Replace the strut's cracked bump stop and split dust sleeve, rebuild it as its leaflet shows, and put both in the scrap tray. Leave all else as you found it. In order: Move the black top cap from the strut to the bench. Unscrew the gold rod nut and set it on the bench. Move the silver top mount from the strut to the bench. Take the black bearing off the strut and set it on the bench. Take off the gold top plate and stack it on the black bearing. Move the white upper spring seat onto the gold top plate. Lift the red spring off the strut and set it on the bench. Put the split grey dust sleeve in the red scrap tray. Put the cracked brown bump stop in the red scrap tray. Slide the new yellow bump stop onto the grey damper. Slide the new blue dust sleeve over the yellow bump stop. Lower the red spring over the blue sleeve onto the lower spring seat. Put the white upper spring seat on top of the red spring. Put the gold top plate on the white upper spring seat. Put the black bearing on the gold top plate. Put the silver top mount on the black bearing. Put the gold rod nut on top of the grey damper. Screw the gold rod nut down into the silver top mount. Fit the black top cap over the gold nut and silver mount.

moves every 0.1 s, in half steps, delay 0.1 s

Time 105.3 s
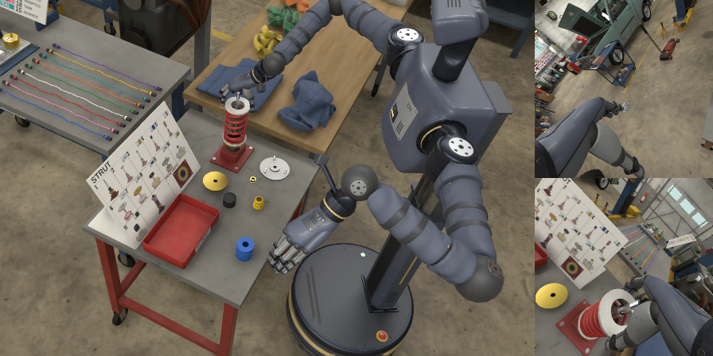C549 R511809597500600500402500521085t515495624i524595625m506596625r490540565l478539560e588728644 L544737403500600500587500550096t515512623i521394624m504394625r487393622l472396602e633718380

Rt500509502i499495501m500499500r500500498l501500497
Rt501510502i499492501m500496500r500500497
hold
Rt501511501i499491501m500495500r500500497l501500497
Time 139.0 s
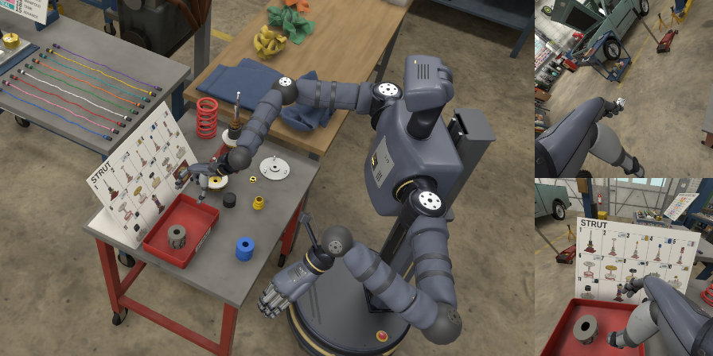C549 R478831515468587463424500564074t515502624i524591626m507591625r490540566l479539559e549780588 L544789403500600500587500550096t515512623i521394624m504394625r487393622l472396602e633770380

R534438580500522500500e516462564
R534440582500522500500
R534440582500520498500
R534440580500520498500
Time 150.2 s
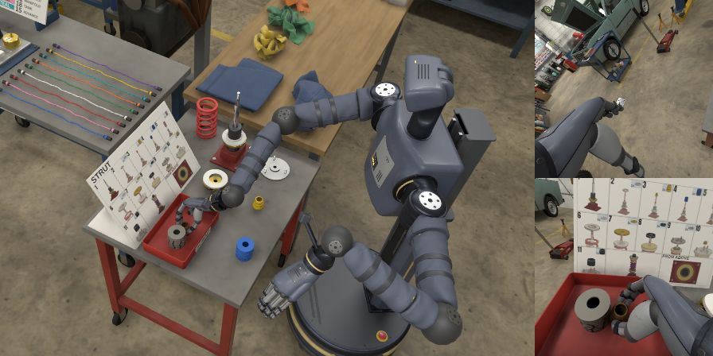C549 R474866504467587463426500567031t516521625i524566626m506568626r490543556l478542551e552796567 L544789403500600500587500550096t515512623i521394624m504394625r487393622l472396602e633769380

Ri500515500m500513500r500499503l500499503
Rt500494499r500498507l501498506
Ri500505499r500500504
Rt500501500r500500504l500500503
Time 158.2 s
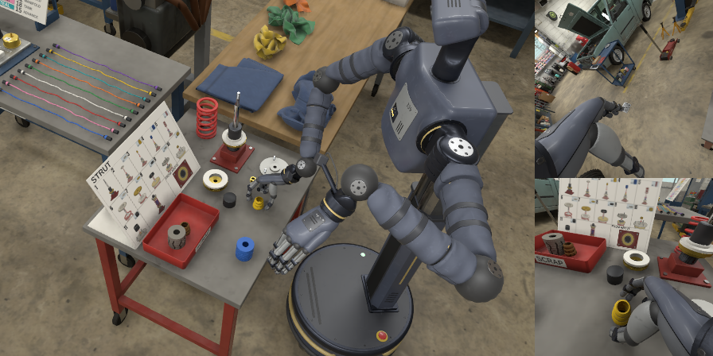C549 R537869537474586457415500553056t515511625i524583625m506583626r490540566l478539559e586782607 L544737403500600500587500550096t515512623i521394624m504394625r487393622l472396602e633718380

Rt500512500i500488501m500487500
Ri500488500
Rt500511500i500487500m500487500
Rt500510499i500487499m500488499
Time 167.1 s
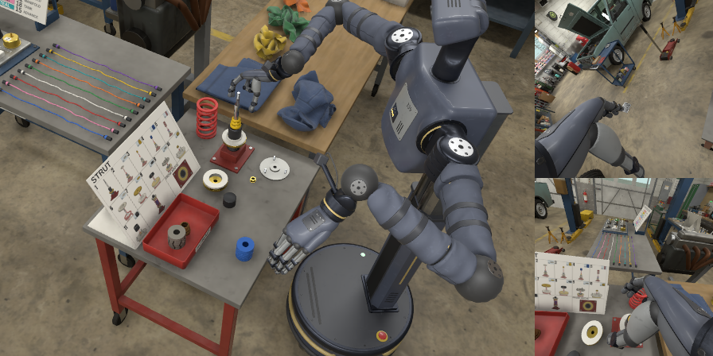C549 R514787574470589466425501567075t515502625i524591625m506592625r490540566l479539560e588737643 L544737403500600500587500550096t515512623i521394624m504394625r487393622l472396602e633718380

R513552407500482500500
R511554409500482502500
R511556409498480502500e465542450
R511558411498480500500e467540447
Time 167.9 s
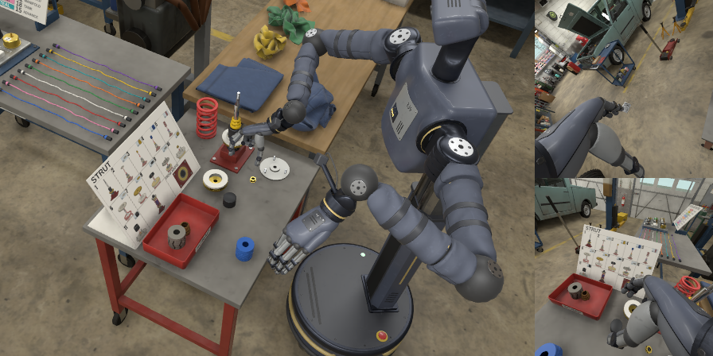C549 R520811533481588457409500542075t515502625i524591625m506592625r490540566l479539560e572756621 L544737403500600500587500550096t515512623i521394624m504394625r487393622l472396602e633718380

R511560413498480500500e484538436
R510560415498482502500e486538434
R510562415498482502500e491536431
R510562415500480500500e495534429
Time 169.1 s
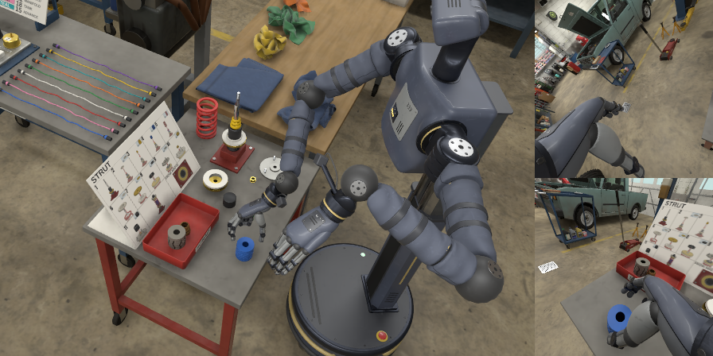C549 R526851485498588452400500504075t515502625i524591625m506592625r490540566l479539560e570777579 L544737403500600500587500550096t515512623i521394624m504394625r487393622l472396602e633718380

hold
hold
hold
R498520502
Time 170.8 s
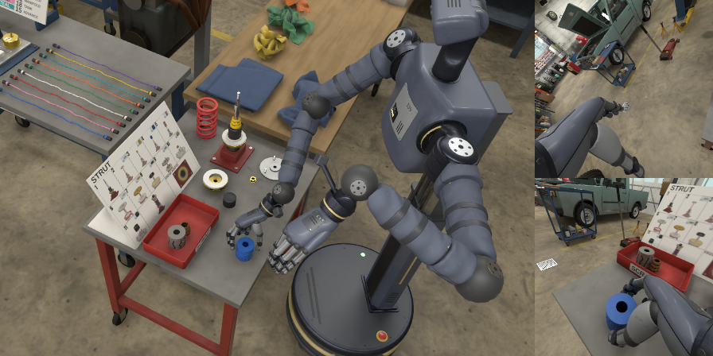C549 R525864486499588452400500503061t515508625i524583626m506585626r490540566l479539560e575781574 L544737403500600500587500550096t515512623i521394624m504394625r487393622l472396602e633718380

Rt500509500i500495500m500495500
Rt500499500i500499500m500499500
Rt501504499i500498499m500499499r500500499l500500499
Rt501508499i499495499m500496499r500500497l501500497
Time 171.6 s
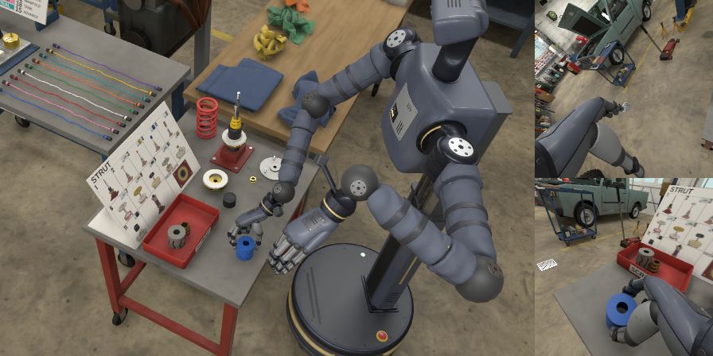C549 R525861486499588452400500503052t515511624i523578625m506579625r490540562l479539557e574781574 L544737403500600500587500550096t515512623i521394624m504394625r487393622l472396602e633718380

R498446516498504500500r500500497e480480536
R494436538500508500500r500501497l500500498e477472554
R494428558500510500500e481468570
R493426570500512500500e488466579
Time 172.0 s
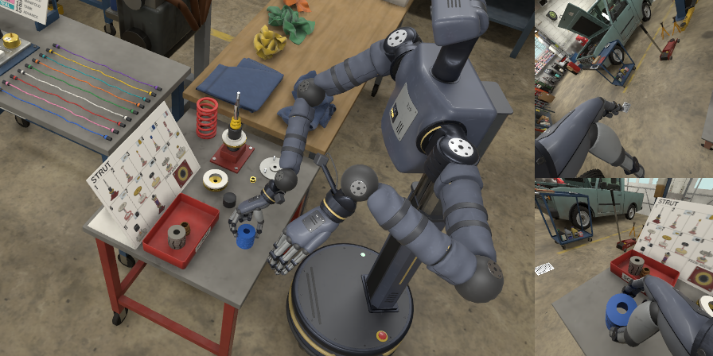C549 R524849492496587452400500508051t515511624i524577625m506578625r491540559l479539554e570777583 L544737403500600500587500550096t515512623i521394624m504394625r487393622l472396602e633718380

R491426575500512500500t500512499r499501498l500501498e494464580
R490428579500512500500e498462578
R490428579500512500500e501460576
R492430580500514500500e505458575
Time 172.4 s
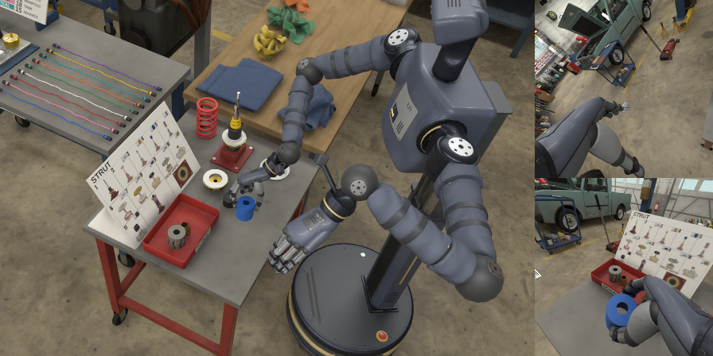C549 R522833508491587452402500517051t515511624i524577625m506578625r490541557l479540552e569769600 L544737403500600500587500550096t515512623i521394624m504394625r487393622l472396602e633718380

R492432582500514498500i499494499r500502499l500501499e511456573
R490432583500512498500e515454572
R490432583500512500500e517452568
R490432583500512500500e522450566
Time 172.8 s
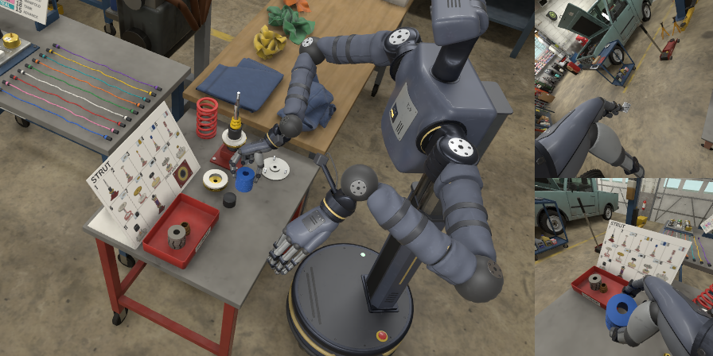C549 R520818526487588453404500527052t515511624i524577625m506578625r490543556l478541551e571760616 L544737403500600500587500550096t515512623i521394624m504394625r487393622l472396602e633718380

R490432581500512500500e526450563
R490434581500512500500e530450559
R490434581500514500500e535448558
R492434584500514500500
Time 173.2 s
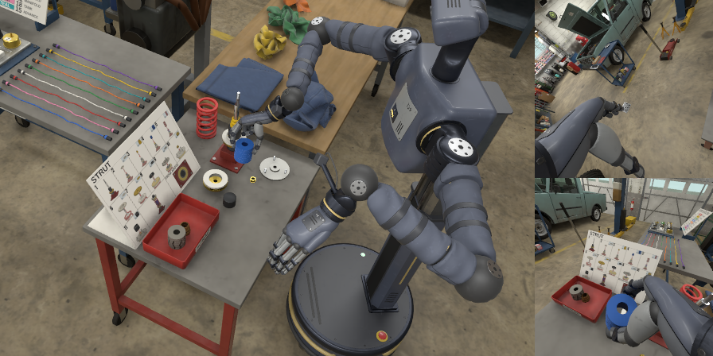C549 R518803544482587455407500536052t515511624i524577625m506578625r490543556l478541551e577749630 L544737403500600500587500550096t515512623i521394624m504394625r487393622l472396602e633718380

R492436586500512500500
R490438585500512500500
R490438585500512500500
R489440587500512500500
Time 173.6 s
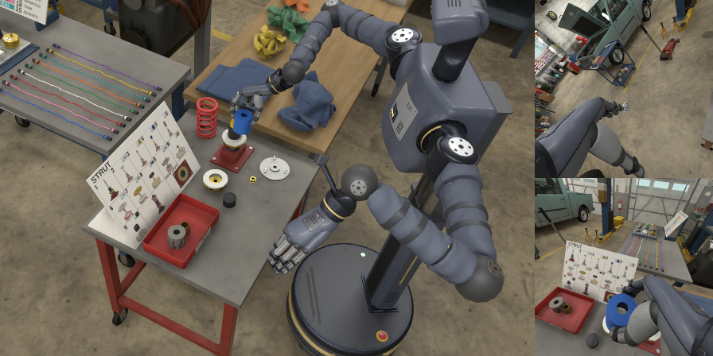C549 R516789563478587457411500545052t515511624i524577625m506578625r490543556l478541551e586738642 L544737403500600500587500550096t515512623i521394624m504394625r487393622l472396602e633718380

R491444590500514498500
R491450594500514500500
R489458593500512500500
R490478585500510500500
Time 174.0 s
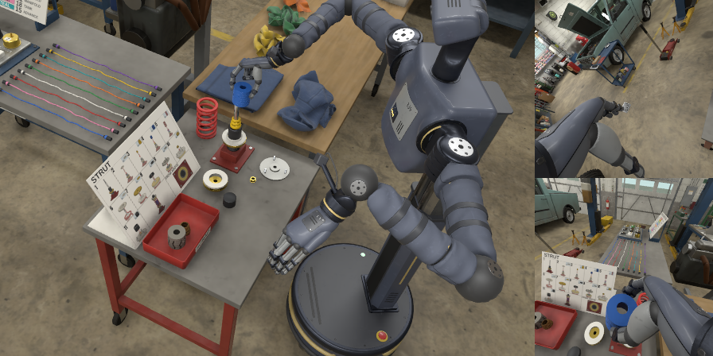C549 R513778583474587459416500554052t515511624i524577625m506578625r490543556l478541551e599730650 L544737403500600500587500550096t515512623i521394624m504394625r487393622l472396602e633718380

R491502573500510500500
R495526548500508500500
R498536522500506500500
R499526506
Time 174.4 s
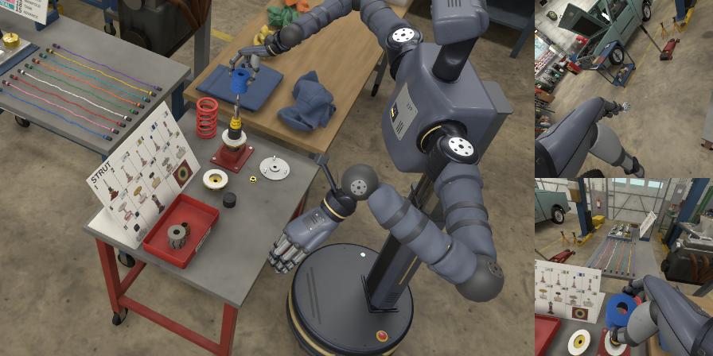C549 R512779597471587460420500559052t515511624i524577625m506578625r490543556l478541551e607727653 L544737403500600500587500550096t515512623i521394624m504394625r487393622l472396602e633718380

hold
R500500500
hold
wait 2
R500520498507500495500
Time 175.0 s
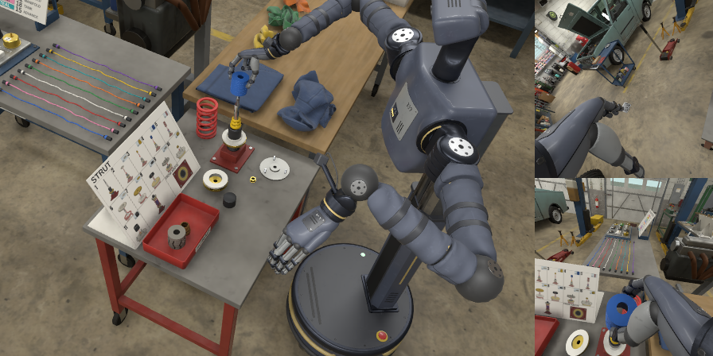C549 R511781597471587461420500560052t515511624i524577625m506578625r490543556l478541551e607727653 L544737403500600500587500550096t515512623i521394624m504394625r487393622l472396602e633718380

R498542498509500491500e475506491
R498554498507500493500
R498554500
R502552500
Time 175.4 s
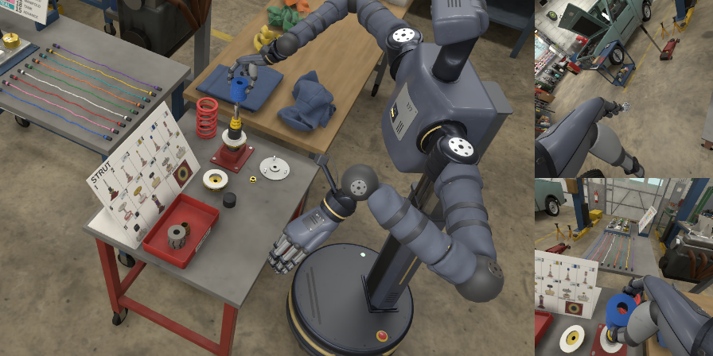C549 R511789597475590465420501560052t515511624i524577625m506578625r490543556l478541551e603729652 L544737403500600500587500550096t515512623i521394624m504394625r487393622l472396602e633718380

R502544500
R502538500
R500540500
R500554500
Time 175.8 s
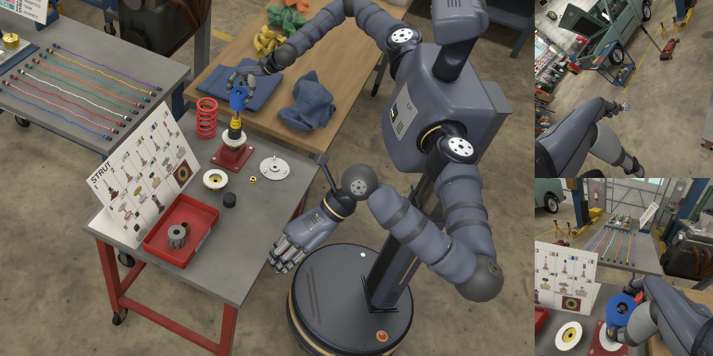C549 R511799597475590465420501560052t515511624i524577625m506578625r490543556l478541551e601732650 L544737403500600500587500550096t515512623i521394624m504394625r487393622l472396602e633718380

R500566500
R500562500
R502552500
R502544500
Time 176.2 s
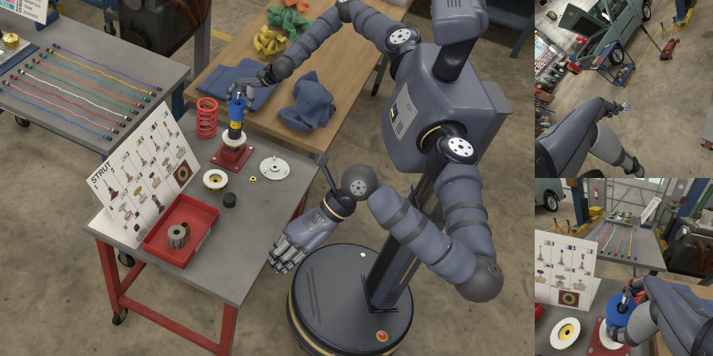C549 R511812597475590465420501560052t515511624i524577625m506578625r490543556l478541551e599737649 L544737403500600500587500550096t515512623i521394624m504394625r487393622l472396602e633718380

R502542500t502513499l500501500
R500544498e487514491
R500542498
R500532500
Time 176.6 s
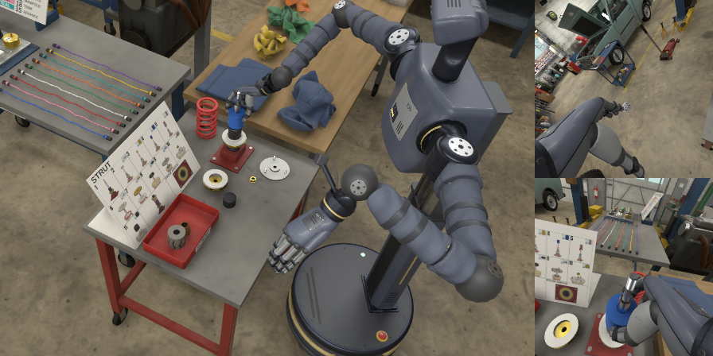C549 R511822597475590465420501560052t515511624i524578625m506578626r490543556l478542551e596741647 L544737403500600500587500550096t515512623i521394624m504394625r487393622l472396602e633718380

R502524500
hold
hold
hold
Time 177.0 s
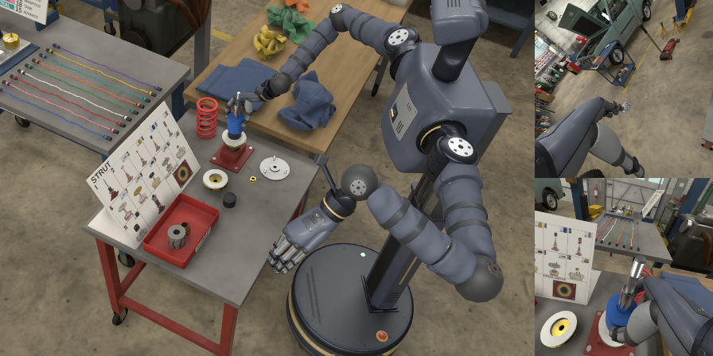C549 R511827597475590465420501560052t515511624i524578625m506578625r490543556l478542551e595743645 L544737403500600500587500550096t515512623i521394624m504394625r487393622l472396602e633718380

hold
Rt500506500i500497500m500497499
Rt500501500i500500501m500499500
Rt500498500i500502500m500501500
R500502500t500497500i500503500m500503500
Rt500496500i500504499m500504500
Rt500493500i500509500m500509500r500499502l500499501
Rt500486500i500516500m500516500r500497503l501497503
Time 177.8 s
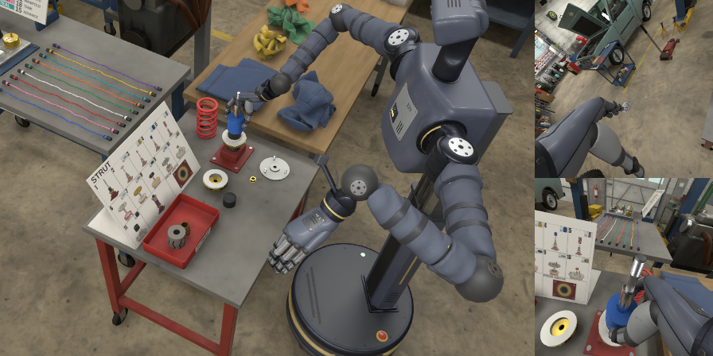C549 R511828597475590465420501560058t515508624i524581625m506582626r490543556l478542551e595744645 L544737403500600500587500550096t515512623i521394624m504394625r487393622l472396602e633718380

Rt500481499i500521500m500522500r500498506l500499504
Ri500516499r500499504l501498504
Ri499509498r500500503l501499506
Rr500500502l501499504
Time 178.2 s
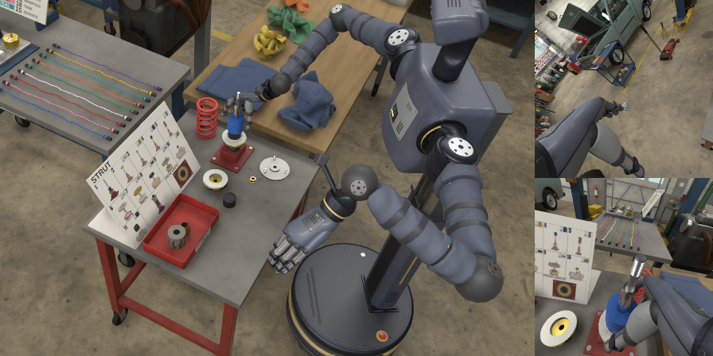C549 R511828597475590465420501560096t515490624i524604625m506603626r490540561l478540555e595744645 L544737403500600500587500550096t515512623i521394624m504394625r487393622l472396602e633718380

Rr500500502
Rr500500502l500500501
Rr500500502l500500501
Rr500500502
Rr500500502
R500490500
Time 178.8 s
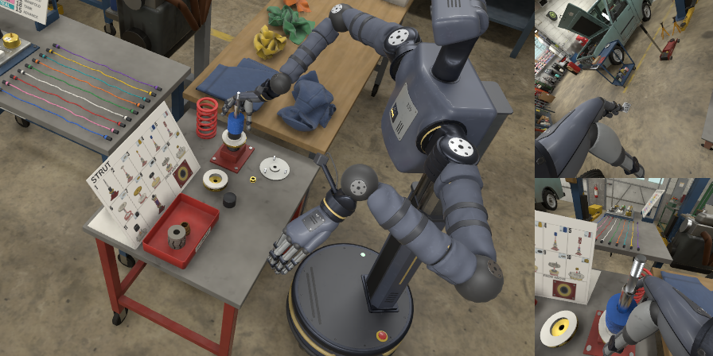C549 R511828597475590465420501560096t515488623i523602625m506606626r490540565l478539559e595744645 L544737403500600500587500550096t515512623i521394624m504394625r487393622l472396602e633718380

R500470500
R500446500
R502426500
R500412500
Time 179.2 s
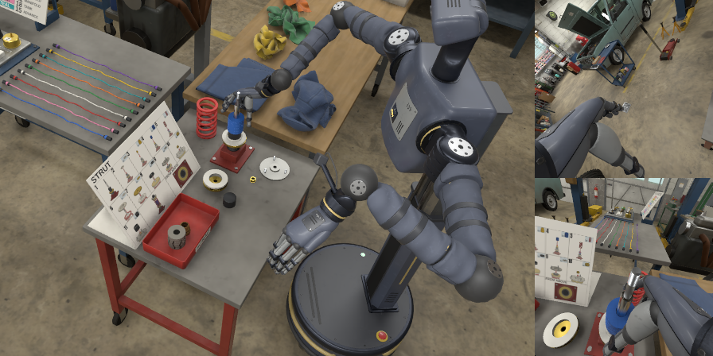C549 R511821597475590465420501560096t515488623i523602625m506606626r490540566l478539559e597741647 L544737403500600500587500550096t515512623i521394624m504394625r487393622l472396602e633718380

R500408500
R500406500
R500404500
R498404504500502500500
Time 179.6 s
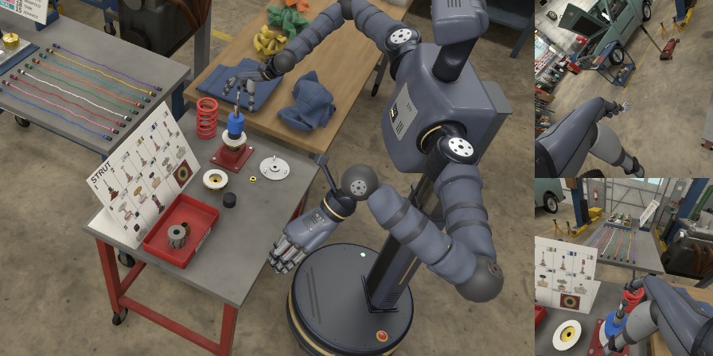C549 R511801597475590465420501560096t515488623i523602625m506606626r490540566l478539559e601733650 L544737403500600500587500550096t515512623i521394624m504394625r487393622l472396602e633718380

R493404507502506502500e509472507
R484420519502510502500e500476502
R469450531502510502500
R455486548502510502500
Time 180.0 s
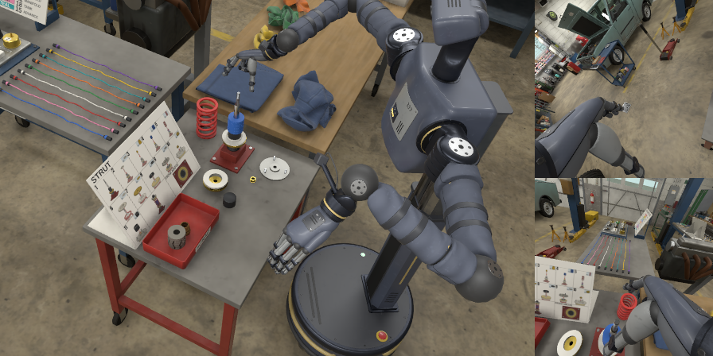C549 R510781599472590467423499564096t515488623i523602625m506606626r490540566l478539559e603727652 L544737403500600500587500550096t515512623i521394624m504394625r487393622l472396602e633718380

R444520561504512502500
R439546564504512504500
R444560563504514504500
R450572557504514504500
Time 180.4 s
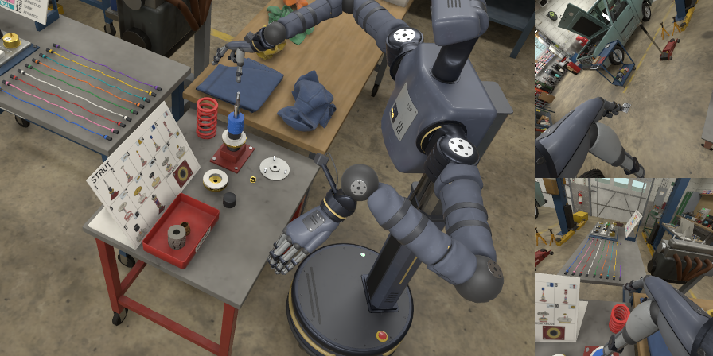C549 R498784611468590472428497570096t515488623i523602625m506606626r490540566l478539559e599729650 L544737403500600500587500550096t515512623i521394624m504394625r487393622l472396602e633718380

R455582548506514505500
R464592539506514505500
R471598531506514505500e461542470
R480604524506514505500e465544468
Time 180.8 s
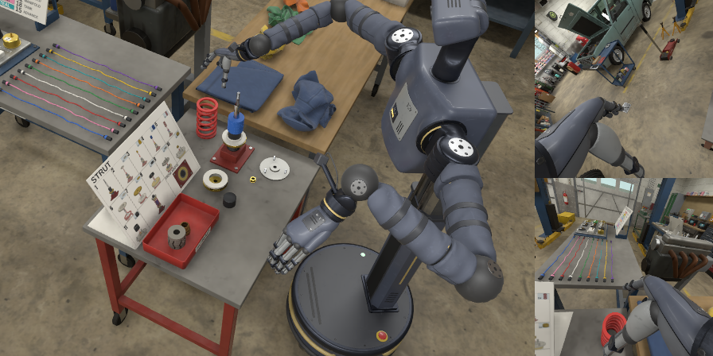C549 R488801622463590478436493576096t515488623i523602625m506606626r490540566l478539559e592736646 L544737403500600500587500550096t515512623i521394624m504394625r487393622l472396602e633718380

R486604515506514505500e466554462
R493596507504514504500e473552463
R498578502504510504500
R500552498504506502500
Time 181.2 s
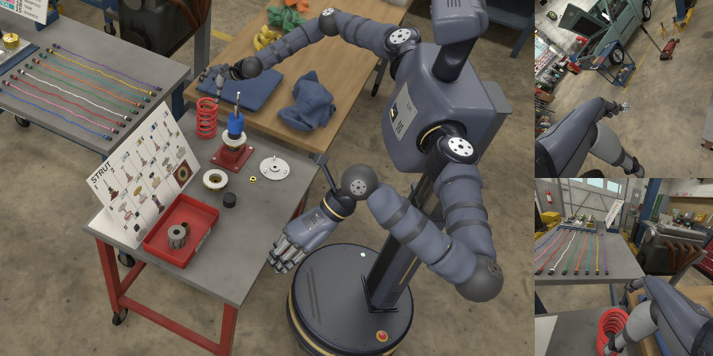C549 R484823626459590484444489582096t515488623i523602625m506606626r490540566l478539559e585746638 L544737403500600500587500550096t515512623i521394624m504394625r487393622l472396602e633718380

R500522498
hold
R502500500
hold
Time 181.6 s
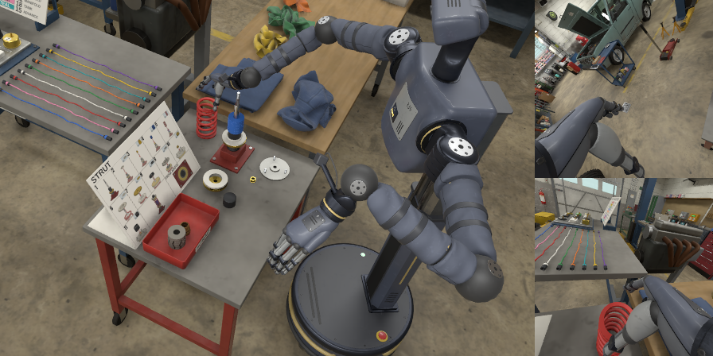C549 R484829626458590487447487584096t515488623i523602625m506606626r490540566l478539559e584750635 L544737403500600500587500550096t515512623i521394624m504394625r487393622l472396602e633718380

hold
hold
R500520500
R502542500
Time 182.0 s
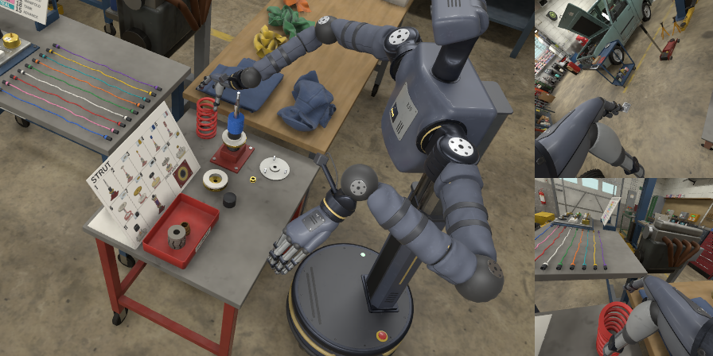C549 R484830626458590487447487584096t515488623i523602625m506606626r490540566l478539559e584750635 L544737403500600500587500550096t515512623i521394624m504394625r487393622l472396602e633718380

R502550500
R500546500500502500500
R500534500
R502524500
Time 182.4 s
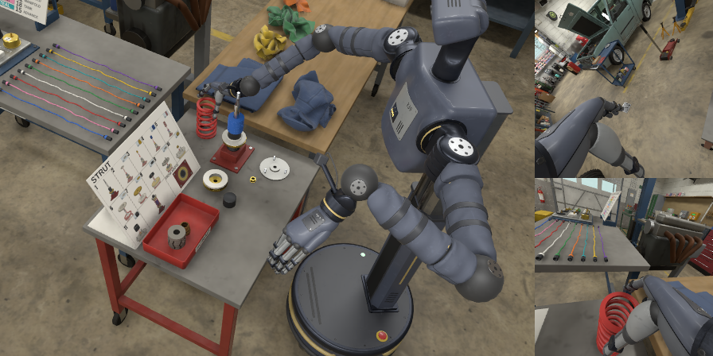C549 R484840626458590487447487584096t515488623i523602625m506606626r490540566l478539559e582756631 L544737403500600500587500550096t515512623i521394624m504394625r487393622l472396602e633718380

hold
R502506500
hold
Rr500500501
Rt500504501i501498500m500496500
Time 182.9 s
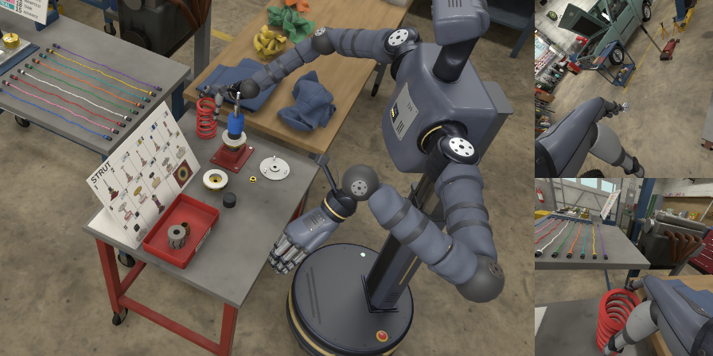C549 R484842627458590488447487584096t515488623i523602625m506606626r490540565l478539559e582758630 L544737403500600500587500550096t515512623i521394624m504394625r487393622l472396602e633718380

Rt500505501i501497500
Ri501499500m500496500
Rt500506501i500504499m500496500
Rm500496500
Rm500496500
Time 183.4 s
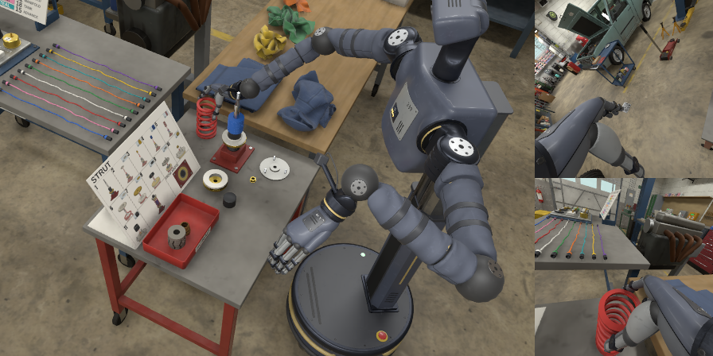C549 R484842627458590488448487584092t516493624i524599626m506601626r490540565l478539559e582758630 L544737403500600500587500550096t515512623i521394624m504394625r487393622l472396602e633718380

Rt500504501i499500500m500499500
Rt500513501i500494502m500495500r500500498l501501498
Rt500524501i500488503m500490500r500500497l501500497
Rt501530499i500485503m500486499r500500497l501500497
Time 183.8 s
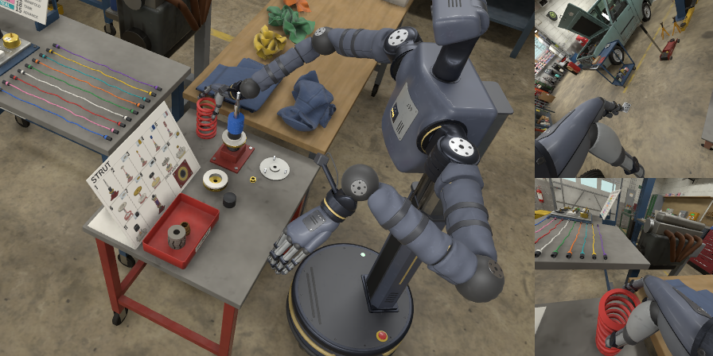C549 R484842627458590488448487584085t516499625i523601626m506597626r490541565l479539559e582758630 L544737403500600500587500550096t515512623i521394624m504394625r487393622l472396602e633718380

Ri499487502r500500497l501500497
Rt501522498i499486501m500494499r500500497
Rt501513499i499490501m500501500l500500498
Rt500507499i499494500m500503500r500500497l500500498
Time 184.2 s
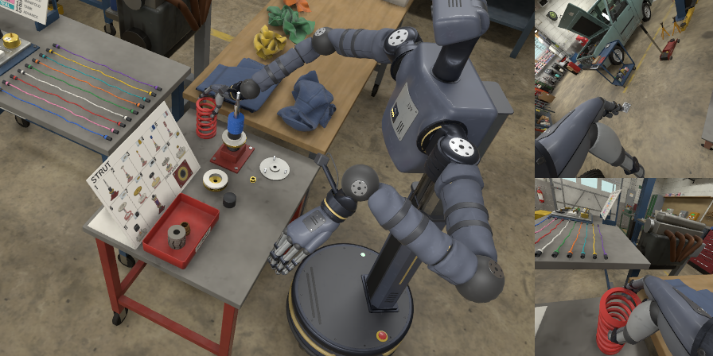C549 R485842626458590488447487584069t515507626i524598626m506586625r490541561l479539555e582758630 L544737403500600500587500550096t515512623i521394624m504394625r487393622l472396602e633718380

Rt500503500i499497500m500505501l500500498
Rt500502500i500499500m500505500r500501497l500501498
R498500500t500501500i500501500m500504500
Rt500504500r500501500l500501500
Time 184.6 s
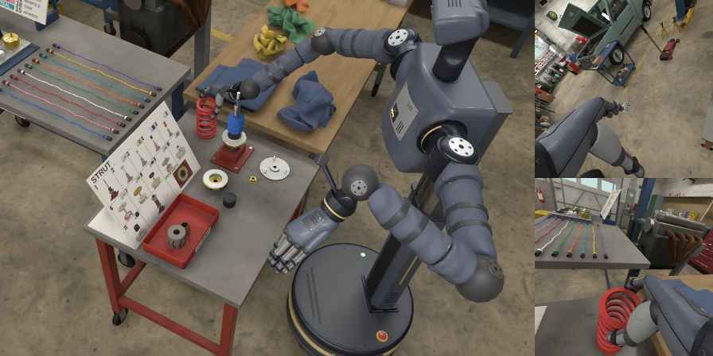C549 R485842627458590488447487584073t516504625i523595626m506590625r490541559l479540553e582758630 L544737403500600500587500550096t515512623i521394624m504394625r487393622l472396602e633718380

Rt500514500i499495501m500496500
Rt501525499i499488502m500490500
Rt501528497i499486501m500488499r499500499l500501499
Rt502530496i499482500m500488498r499500498
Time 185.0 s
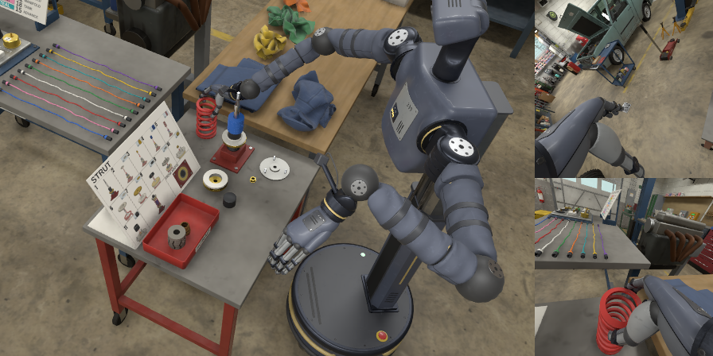C549 R484842626458590488447487584069t515507625i523596626m506586625r490542559l479541553e582758630 L544737403500600500587500550096t515512623i521394624m504394625r487393622l472396602e633718380

Rt502530496i499481500m500489498
Ri499483500r500501498l500500499
Rt502530496
Ri499485501
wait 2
R500488500
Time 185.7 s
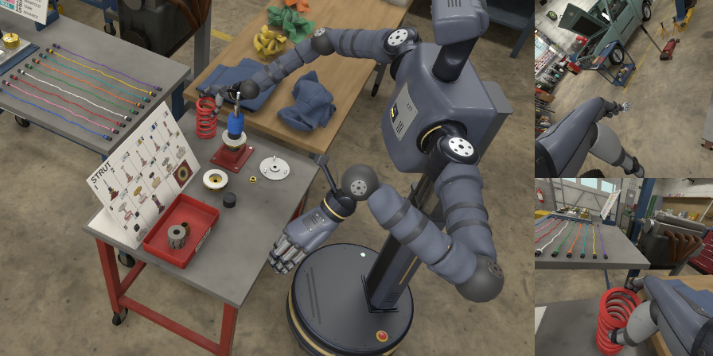C549 R484842627458590488448486584067t516508625i523593626m507586625r490544557l478541551e582758629 L544737403500600500587500550096t515512623i521394624m504394625r487393622l472396602e633718380

R498474500e499478514
R498460500
R500446500t504529496i499482500l500501500
R504424500
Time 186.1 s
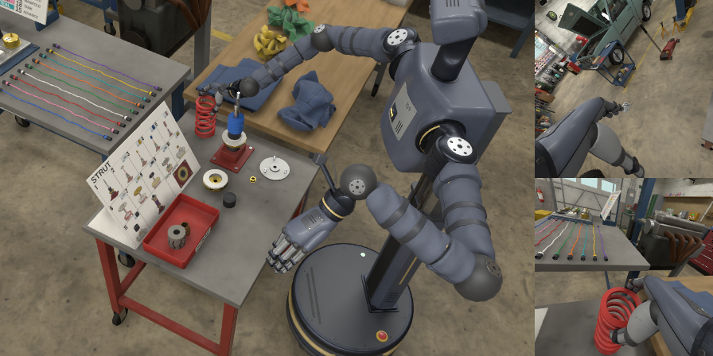C549 R484839627458590488447487584065t514509625i523595626m507584624r490543556l478541551e582755632 L543737403500600500587500550096t515512623i521394624m504394625r487393622l472396602e633718380

R504406500
R504396496
R505392494498498500500e515450532
R507388493t505529496e517448530
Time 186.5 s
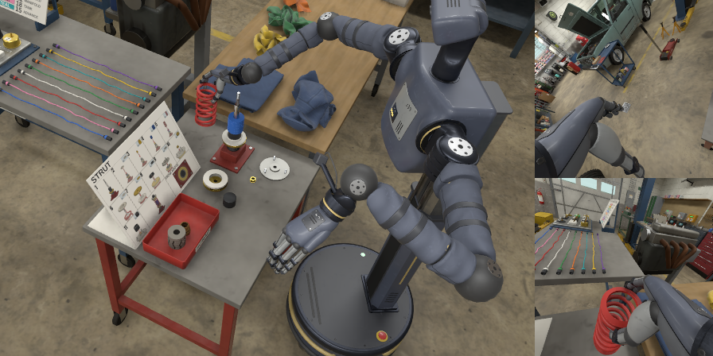C549 R485821626458590488448487584065t514509625i523594625m506584624r490543556l478542551e586747638 L544737403500600500587500550096t515512623i521394624m504394625r487393622l472396602e633718380

R511388489e518454526
R516390483e518460522
R518390482e520462520
R522392478e520464518
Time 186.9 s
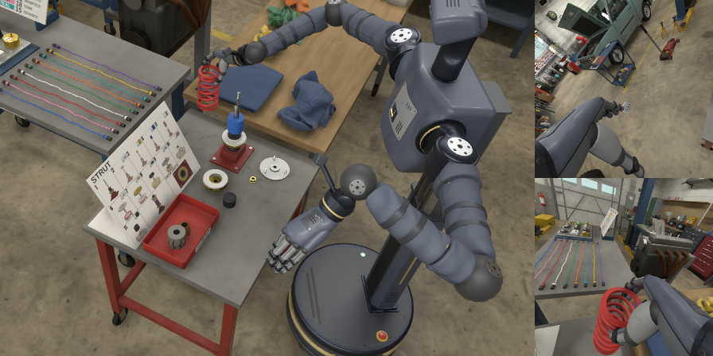C549 R486799624458590487447488584065t515509625i523594625m506584624r490543556l478542551e590737644 L544737403500600500587500550096t515512623i521394624m504394625r487393622l472396602e633718380

R525392472e515466514
R529396467e513468511
R534400463
R541404456500498500500
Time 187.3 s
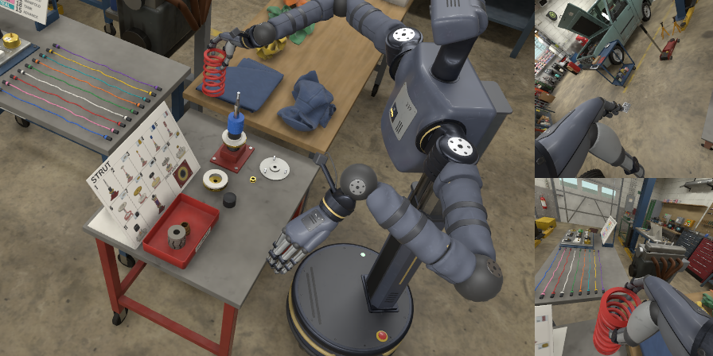C549 R492777619458590487447488584065t515509625i523594625m506584624r490543556l478542551e594729648 L544737403500600500587500550096t515512623i521394624m504394625r487393622l472396602e633718380

R545408452
R549416447
R552424443
R550446443
